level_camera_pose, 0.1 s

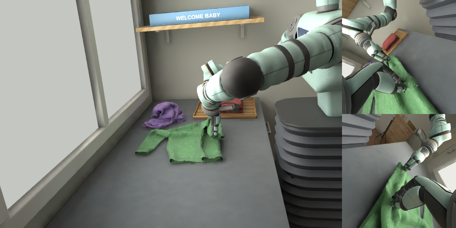R 134 436 1182, -1 100 0, -25 0 -97, 0, tips 12 30 105, 19 39 105, 6 40 106. L 125 436 1027, 0 100 0, -11 0 -99, 0, tips 12 -34 105, 14 -46 106, 4 -44 106. Base. Camera 1290, -3 32 95, 100 9 0
R533609545499600500475500403000t500500500i500500500m500500500 L531609507500600500489500401000t500500500i500500500m500500500 B500500500

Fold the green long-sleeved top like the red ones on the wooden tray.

R534609545500600500475500403000t503524490i496486493m498492495 L532609507500600500489500401000t503477489i502516493m500509496
